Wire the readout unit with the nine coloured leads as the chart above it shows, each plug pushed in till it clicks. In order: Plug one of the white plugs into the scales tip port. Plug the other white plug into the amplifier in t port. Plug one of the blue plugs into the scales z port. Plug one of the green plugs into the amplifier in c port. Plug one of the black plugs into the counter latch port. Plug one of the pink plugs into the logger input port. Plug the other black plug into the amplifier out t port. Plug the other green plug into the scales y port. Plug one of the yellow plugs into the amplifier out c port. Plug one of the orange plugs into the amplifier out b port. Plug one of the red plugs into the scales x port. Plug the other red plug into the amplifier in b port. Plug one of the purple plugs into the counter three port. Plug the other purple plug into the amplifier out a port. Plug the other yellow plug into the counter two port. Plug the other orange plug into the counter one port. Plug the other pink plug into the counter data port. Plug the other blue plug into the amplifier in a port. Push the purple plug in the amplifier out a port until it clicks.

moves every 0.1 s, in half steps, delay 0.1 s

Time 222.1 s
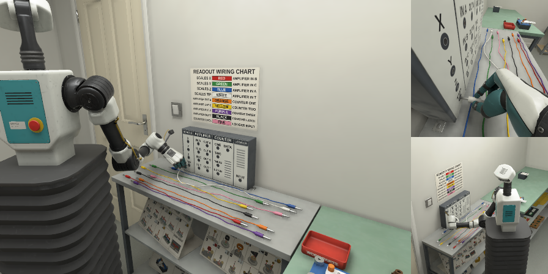C515 R467635575537585537570500428002t514532624i517552626m506545563r490543556l478542551e413594499

hold
R498498498t502514496i502487495
Rt501505499i501495499
R498500498t500499500i500501500
R496502500t500497500i500503500
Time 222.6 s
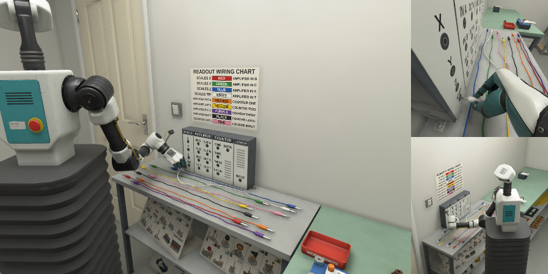C515 R467635575537585537570500428002t514532625i516553626m506545563r490543556l478542551e413594499

R492504501t500495500i499505500
R488506503t501495500i499511499m500500502r500498503l501498503
R490504501t501498500i499511499m500499507r500496505l500499503
Rt501503500i499509498m500499505r500499505l501498505
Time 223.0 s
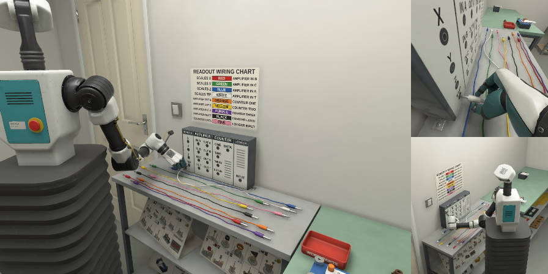C515 R466636576537585537570500428010t514527625i516559626m506545564r490543556l478542551e412594499

Rt500505500i499502500m500498505r500499503l500499503
Rt500504500i499498501m500499504r500500502
Ri500496501r500500502l500500502
Rr500500502
